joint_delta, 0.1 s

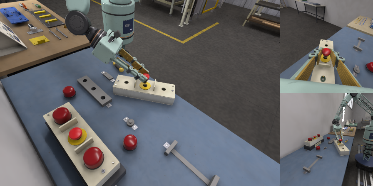R joints 52 55 99 76 57 32, 754 -484 135, 68 45 -58, 54 -84 -1, 38. Torso joints 226. Base. Camera 1085 -895 569, -43 53 -74, 72 69 8

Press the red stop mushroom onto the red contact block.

R498513496508500486490 B500500500
